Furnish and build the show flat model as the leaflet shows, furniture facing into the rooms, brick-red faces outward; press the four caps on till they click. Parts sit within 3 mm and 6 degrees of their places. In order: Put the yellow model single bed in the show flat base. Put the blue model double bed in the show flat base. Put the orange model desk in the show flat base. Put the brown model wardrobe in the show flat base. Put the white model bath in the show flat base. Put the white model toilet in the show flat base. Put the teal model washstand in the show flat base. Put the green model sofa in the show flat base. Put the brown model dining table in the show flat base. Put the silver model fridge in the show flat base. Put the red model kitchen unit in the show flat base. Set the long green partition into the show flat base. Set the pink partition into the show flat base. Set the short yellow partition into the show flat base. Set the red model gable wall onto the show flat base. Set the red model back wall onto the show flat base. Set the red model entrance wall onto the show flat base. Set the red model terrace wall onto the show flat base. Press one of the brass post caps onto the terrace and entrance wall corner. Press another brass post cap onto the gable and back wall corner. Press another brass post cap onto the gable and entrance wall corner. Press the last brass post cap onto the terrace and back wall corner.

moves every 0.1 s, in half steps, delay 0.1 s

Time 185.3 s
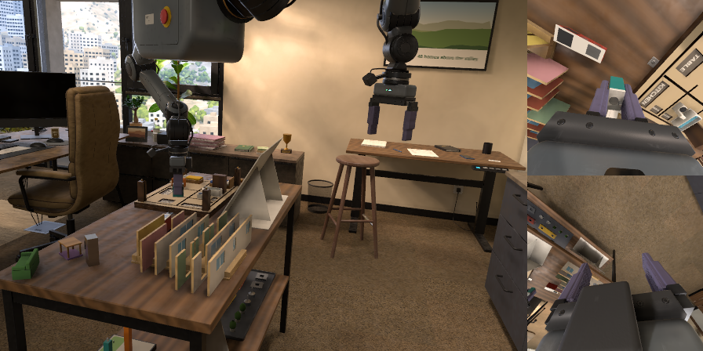C513 R582532514500600500563500423094e566413460 L432601591500600500491500600025e384497649

L525488558500558500500
L525488558500558500500
L525488558500558500500
L525488558500558500500
L525488558500556500500
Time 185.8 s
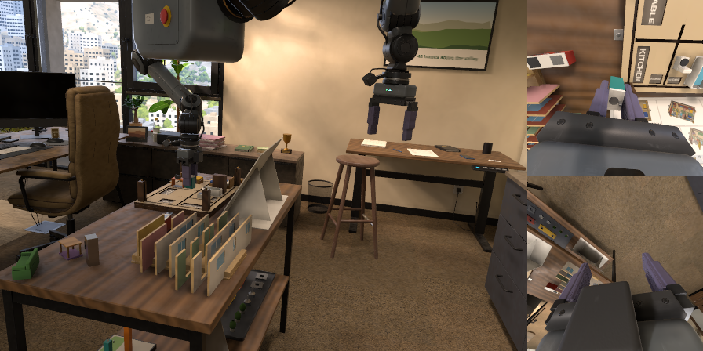C513 R582532514500600500563500423094e566413460 L438598607500600500545500589025e388490655

L526486557500556500500
L526486559502558501500
L526488559502558501500
L526488557500558500500
L525488558500558500500
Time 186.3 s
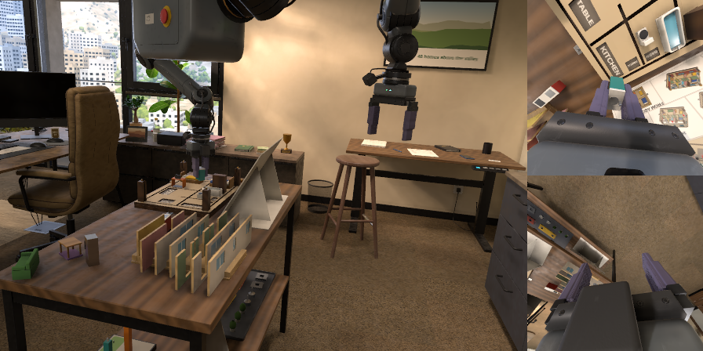C513 R582532514500600500563500423094e566413460 L445594623500600500585500552025e391484658

L526492559500558500500
L526500559500558500500e519488512
L524518555500554500500
L523536550500548500500
L517552537500540500500
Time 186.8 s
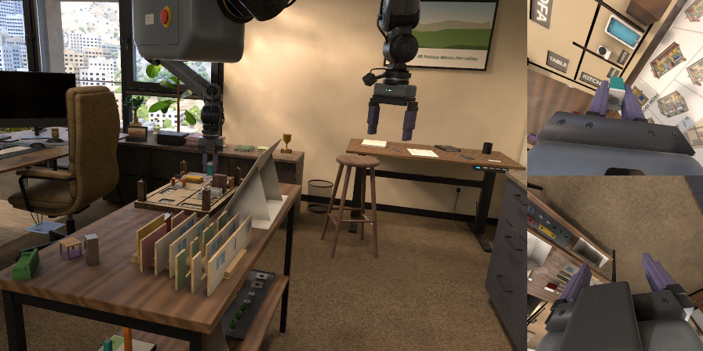C513 R582532514500600500563500423094e566413460 L452594640500600500600500500025e395481661

L512562526501528498500
L507566516501516498500
L504568509500510500500
L503558507500506500500
L501544503
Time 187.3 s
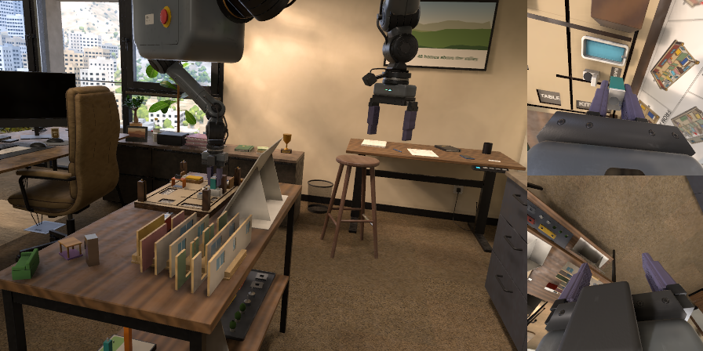C513 R582532514500600500563500423094e566413460 L455611646500600499597500476025e402490660

L498526499
L498512499
L500504500
hold
hold
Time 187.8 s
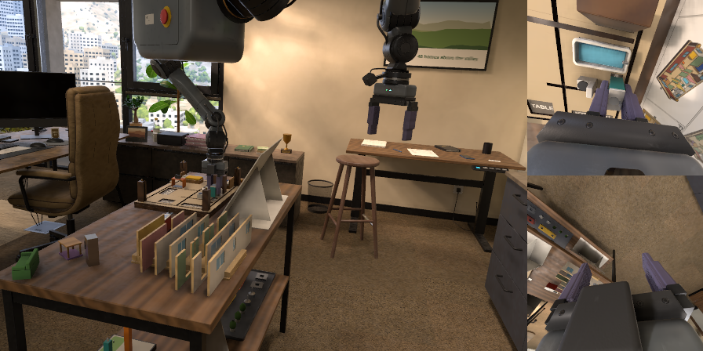C513 R582532514500600500563500423094e566413460 L455618647500600500597500475025e404493658

hold
L500506500
L500512500501500498500
L500514500
L499512502
L502510501
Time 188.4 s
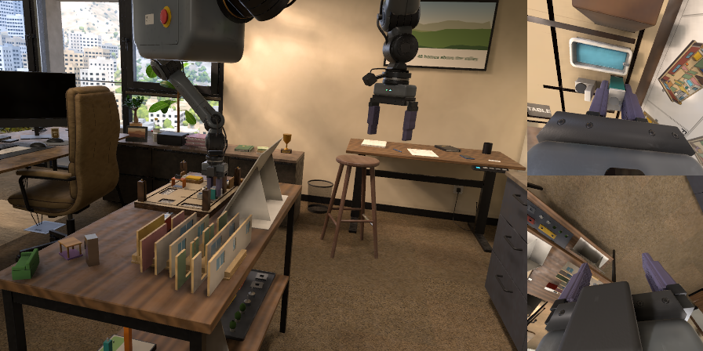C513 R582532514500600500563500423094e566413460 L455620647501600500597500475025e405495657

L500510500
hold
L500504500
hold
hold
L500500500500500500510
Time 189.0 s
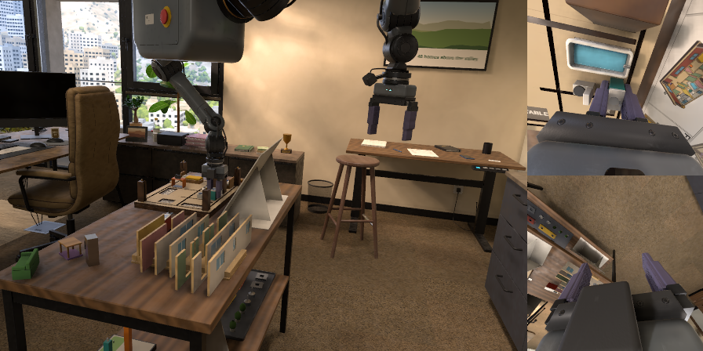C513 R582532514500600500563500423094e566413460 L455622647500600500597500475025e406496657

L500500500500500500505
hold
hold
L500498500
L500484500
L500466500
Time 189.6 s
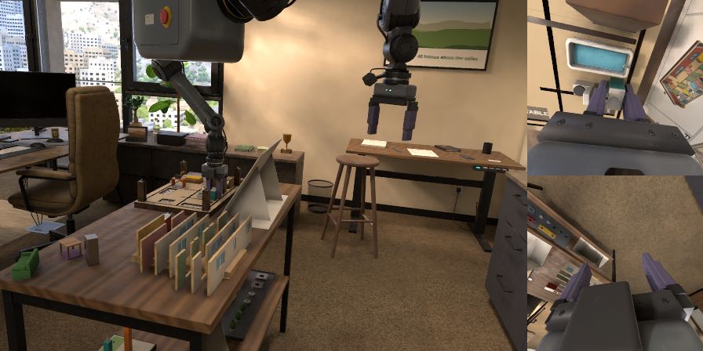C513 R582532514500600500563500423094e566413460 L455621647500600500597500475030e406496657

L500442500e485464516
L497424498499500502533
L490420486
L477426469500498500500
L463450446500494500500
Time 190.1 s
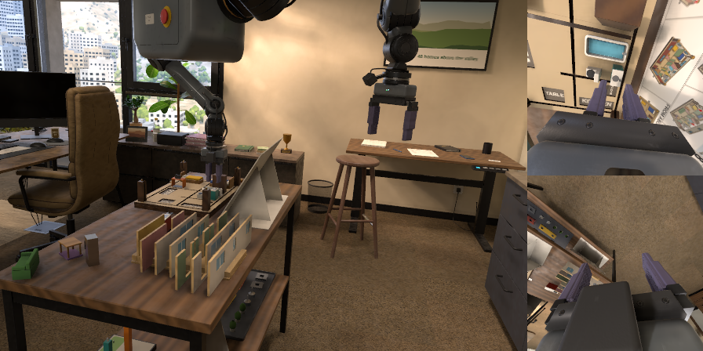C513 R583532514500600500563500423094e566413460 L454603644500600500597500475030e400486661

L450476429499492502500
L442494416499492502500
L438502414500492500500
L440504412500492500500
L440506412500490500500
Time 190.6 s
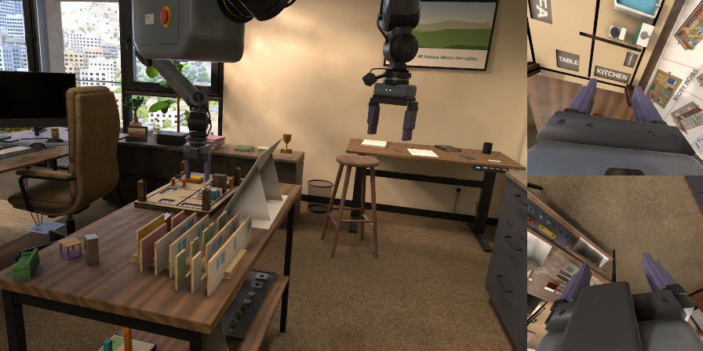C513 R582532514500600500563500423094e566413460 L440599624500600500598500483063e389483659

L440506412500490500500
L438506414500492500500e478510486
L440506415500492500500e481512485
L441506413498492499500e480518480
L441506410498492499500e482524477
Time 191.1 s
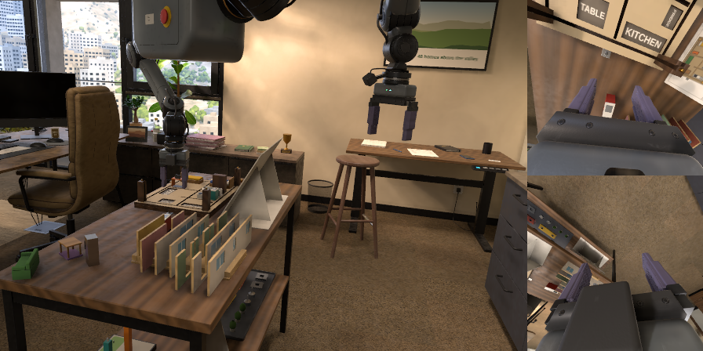C513 R582532514500600500563500423094e566413460 L423600600500600500600500491063e383486654

L440504412500492500500e485534474
L440504415500490500500e491544469
L440506415501490498500e497554463
L440506415501492498500e493560448
L440506415501492498500e482562434
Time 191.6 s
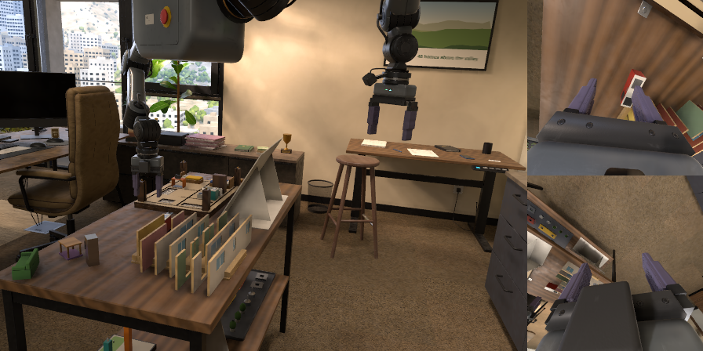C513 R582532514500600500563500423094e566413460 L406601575500600500600500499063e380496646

L442506416501490498500e473558424
L442504416500490500500e475554420
L441504413500490500500e472546416
L442506416503492499500e468536411
L441506413503492499500e469528410
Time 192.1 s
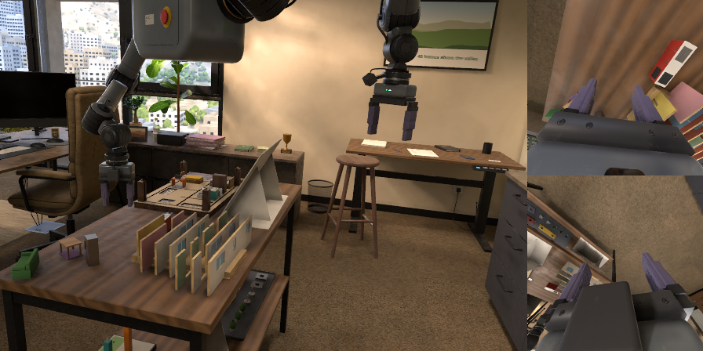C513 R582532514500600500563500423094e566413460 L390603552500600499600500508063e373511626

L441506413500490500500e464516411
L440506415500490500500e467510413
L438504414500492500500e475508413
L441504413500492500500e469496410
L440504415500492500500e471490411
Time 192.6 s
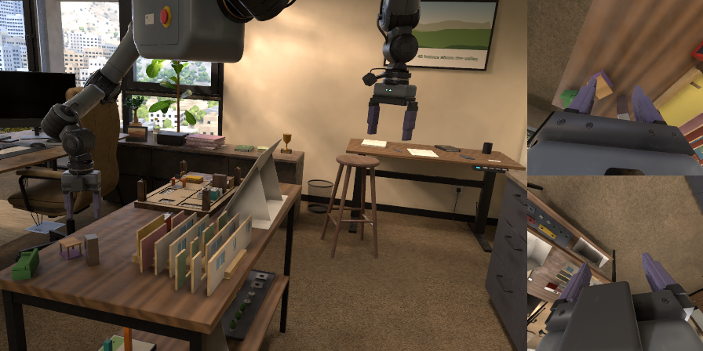C513 R582532514500600500563500423094e566413460 L373605528500600500599500516063e365516602

L438504414500492500500e482492413
L441506413500490500500e492494412
L442506416499492502500
L444508420499492502500
L457522437
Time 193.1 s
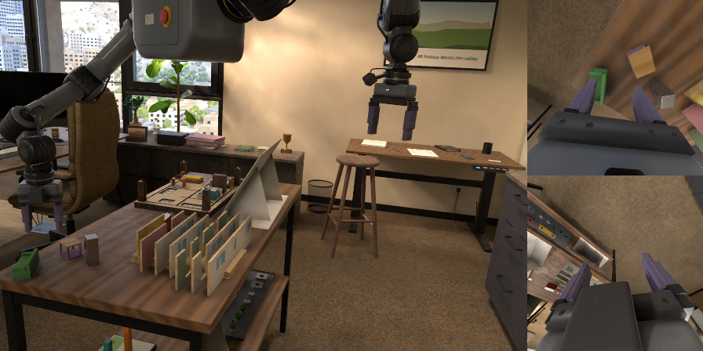C513 R582532514500600500563500423094e566413460 L359606506500600500597500523063e360513577

L469536455500496500500
L485538479
L493530493499498502500
L497518501
hold
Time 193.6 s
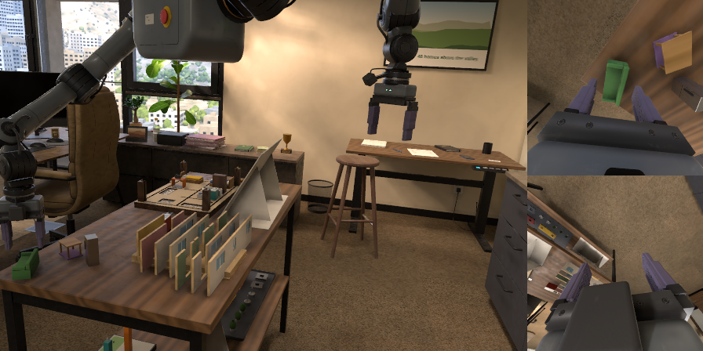C513 R582532514500600500563500423094e566413460 L351614496500600500596500527063e362511562

hold
hold
hold
Le508508503
Le513514506
Le516518508
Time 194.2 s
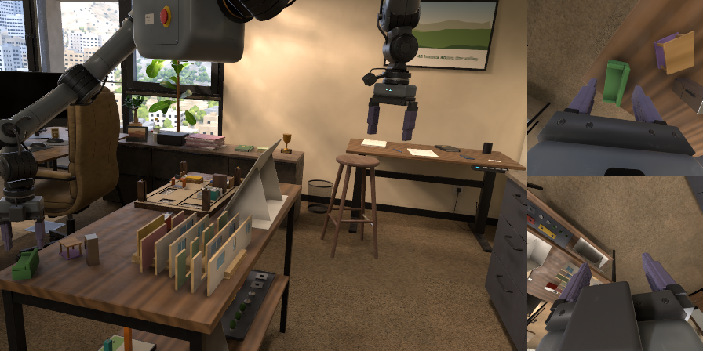C513 R582532514500600500563500423094e566413460 L351615496500600500596500527063e363512562

Le518518509
hold
hold
hold
L502512494
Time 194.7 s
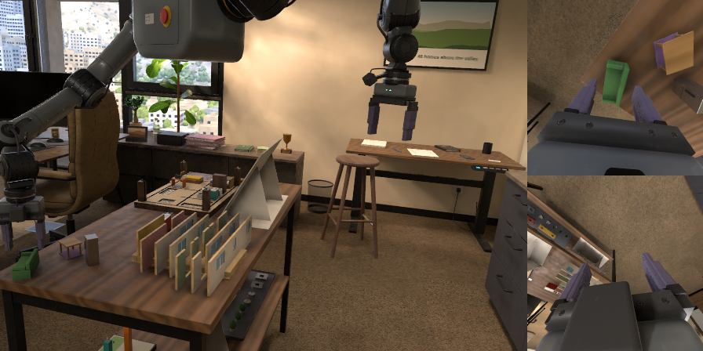C513 R582532514500600500563500423094e567413460 L351615496500600500596500527063e366515564

L506526487
L509540486
L505548492
L501544498
L498534499
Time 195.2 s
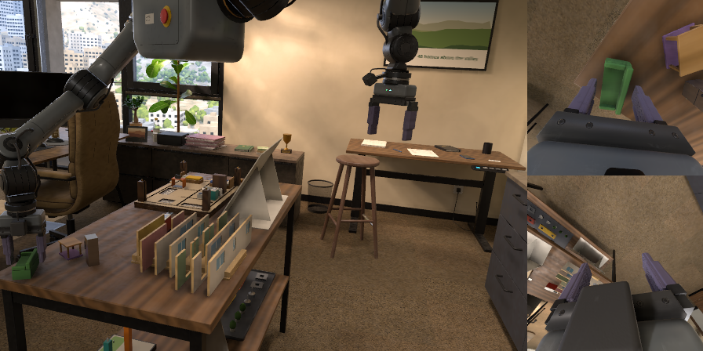C513 R582532514500600500563500423094e566413460 L352624493500600500596500527063e370516557

L497518501
hold
hold
L500500500500502500460
L500500500500502500460
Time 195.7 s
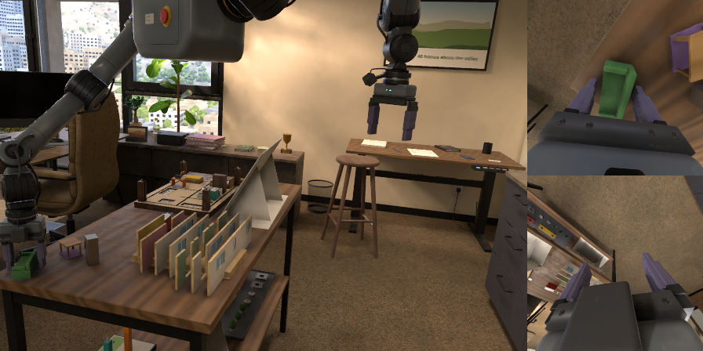C513 R582532514500600500563500423094e566413460 L352627493500600500596500527063e372516554

L500500500500500500460
L500500500500500500460
L500500500500500500460
L500500500500500500490
L500498500500500500490
L500486500500500500490
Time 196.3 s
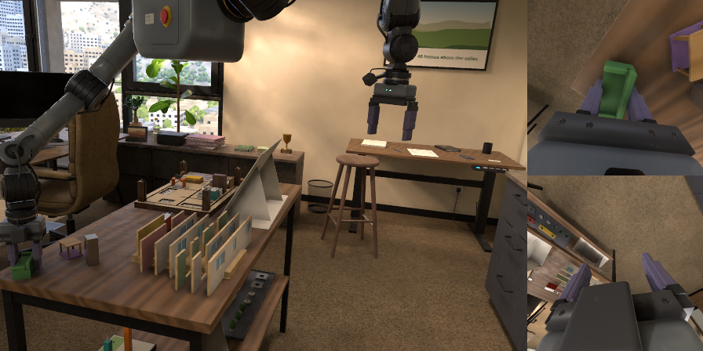C513 R582532514500600500563500423094e566413460 L352627493500600500596500527043e372516554

L500472500
L500464500e487504528
L500464500
L502478501
hold
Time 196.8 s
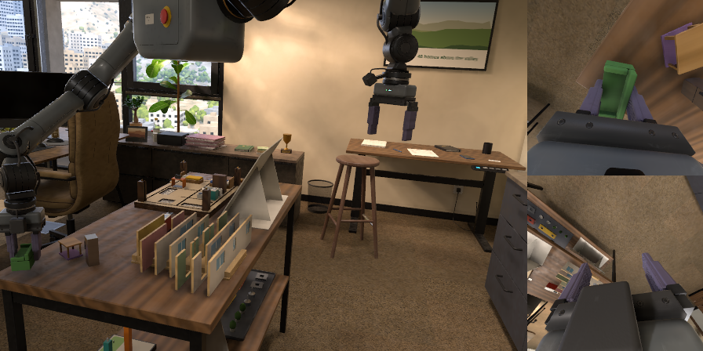C513 R582532514500600500563500423094e566413460 L352620493500600500596500527043e369516559

hold
hold
hold
L501482503500498500500
L505466510500494500500
L513466532500486500500
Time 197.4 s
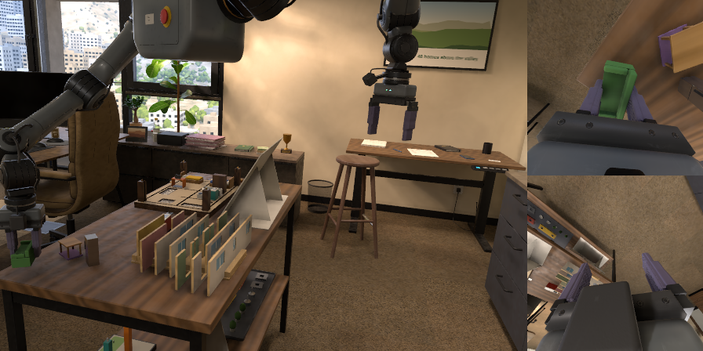C513 R583532514500600500563500423094e566413460 L353618494500600500596500527043e368516561

L527472555501476498500
L538480578501466498500
L543486593500458500500e489504600
L546490600500456500500e493498602
L547490598501456498500e491488596
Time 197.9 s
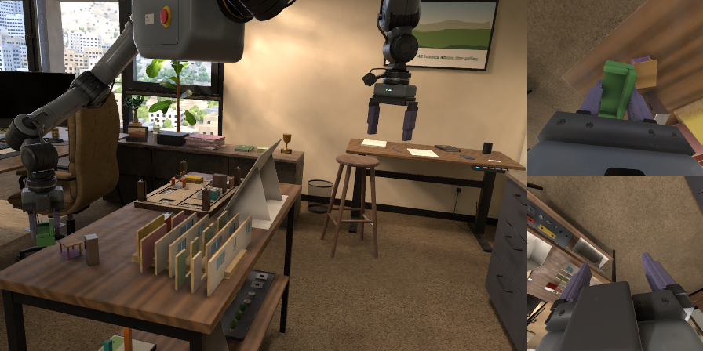C513 R582532514500600500563500423094e566413460 L360611510499600500586501551043e364517581

L545490597501454498500e492482592
L546490600500454500500
L547490601500456500500
L547490598501456498500
L545490597501456498500
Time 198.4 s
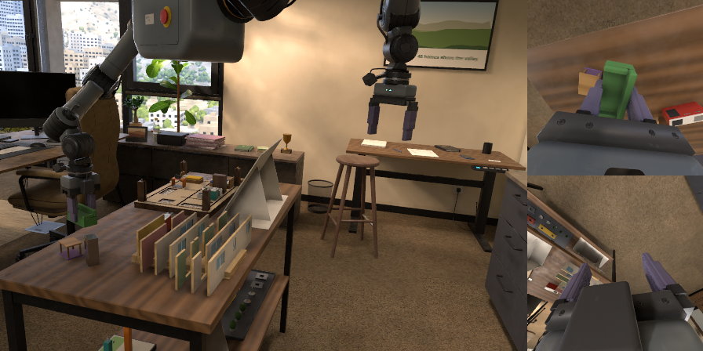C513 R582532514500600500563500423094e566413460 L373608538499600500557501582043e362511607

L547490598500456500500
L546488600500456500500e506450580
L547488598500456500500
L547490598498454499500
L546490600498454499500
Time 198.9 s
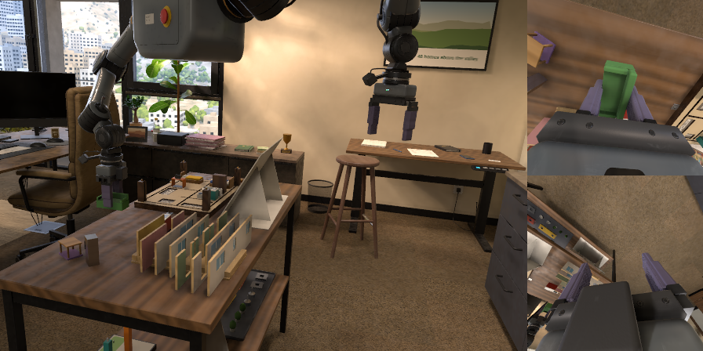C513 R582532514500600500563500423094e566413460 L386605565500600500517500598043e362498629

L546490600500456500500
L547488598500456500500
L545488597500454500500
L541488599500454500500
L537490602500454500500
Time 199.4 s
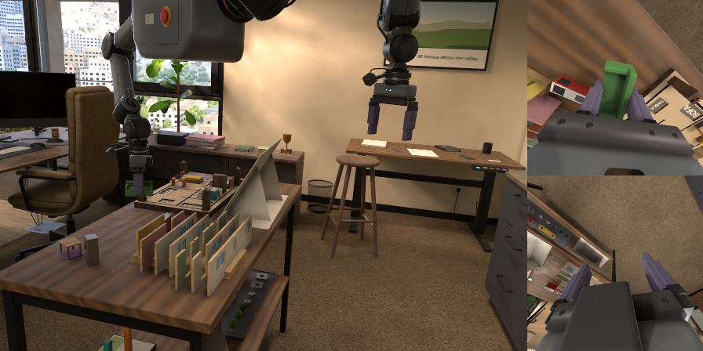C513 R582532514500600500563500423094e566413460 L398602592500600500474500597043e364481644

L529490604499454502500
L518488606497454501500
L510488608500454500500
L502490610500454500500
L500490609500454500500
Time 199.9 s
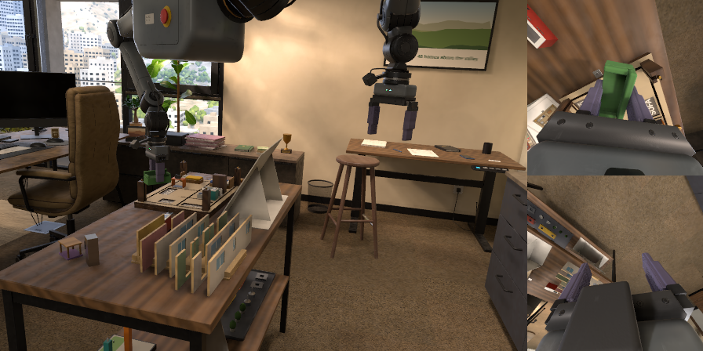C513 R582532514500600500563500423094e566413460 L405599621500600500436500577043e367468651

L499490610500454500500
L498496608500456500500
L499510603500458500500
L500528594500462500500
L500544571502470501500
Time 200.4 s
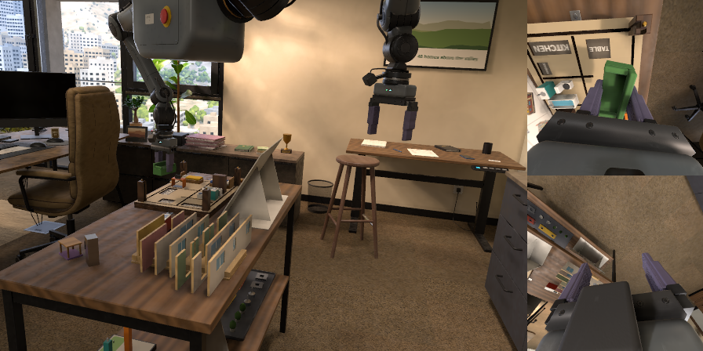C513 R582532514500600500563500423094e566413460 L405598651500600500410500543043e368462653

L501554548502480501500
L499562528500488500500
L500562519500492500500
L501552510
L500536504e514532497
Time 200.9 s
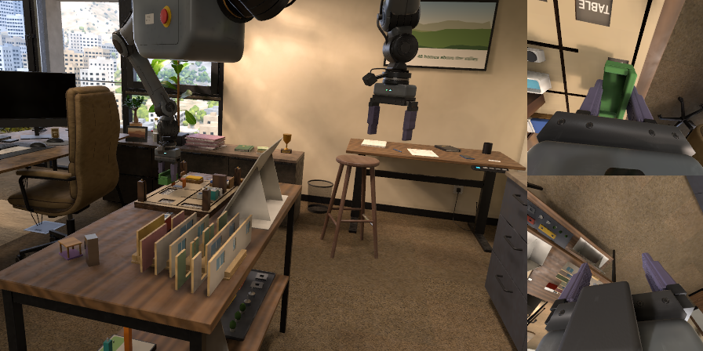C513 R582532514500600500563500423094e566413460 L405613664500600499403500526043e372477651

L499520502e511514502
hold
L500500500
hold
hold
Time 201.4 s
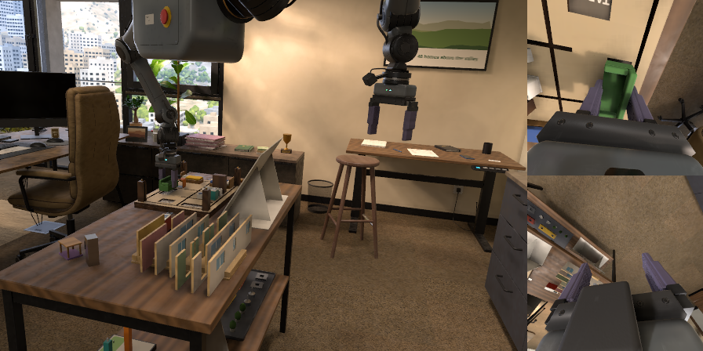C513 R582532514500600500563500423094e566413460 L405618665500600500403500525043e374481651

hold
L498506499
L498512499501498498500
L498514499
L500514500
L500510500
L500508500
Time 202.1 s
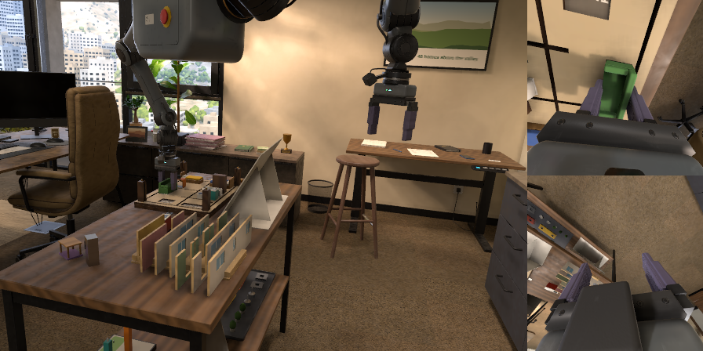C513 R582532514500600500563500423094e566413460 L404621664501600500403501524043e374483651

L500506500
L500504500
hold
hold
L500502500500500500512
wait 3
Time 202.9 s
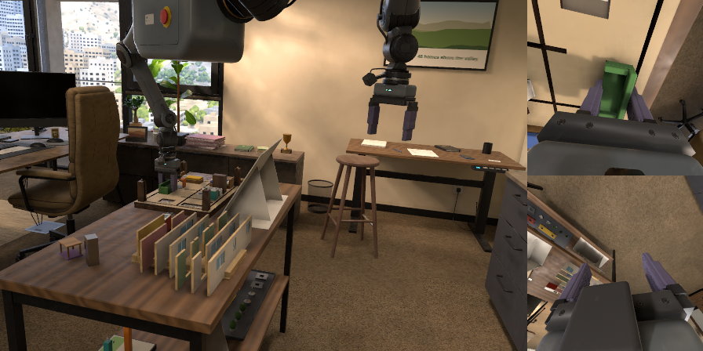C513 R582532514500600500563500423094e566413460 L404623664501600500403501525043e375485650

hold
hold
L500490500
L500474500
L499452502
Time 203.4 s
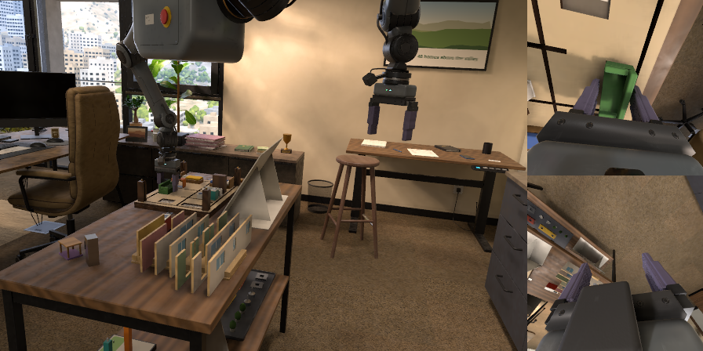C513 R582532514500600500563500423094e566413460 L405622664501600500403501525055e375484650

L500428500
L499416490499504502511
L498416473499512502500
L498432447500520500500
L498458421500530500500
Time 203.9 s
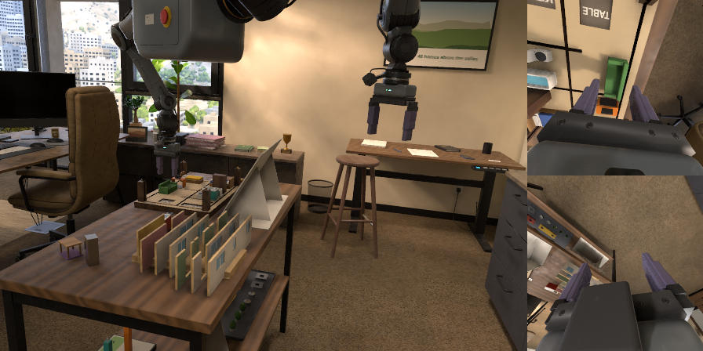C513 R582532514500600500563500423094e566413460 L404603662500600500404500529055e369467653

L498482402500536500500
L498498395500540500500
L495506392500542500500
L497508392498542499500
L499510393498540499500
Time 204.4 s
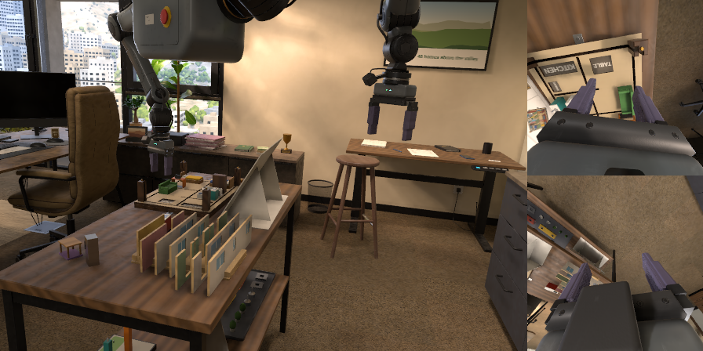C513 R582532514500600500563500423094e566413460 L404598636500600501419500559066e367462652

L497510392500540500500
L497508389500540500500
L497508392500540500500
L493508394500542500500
L489508394500542500500
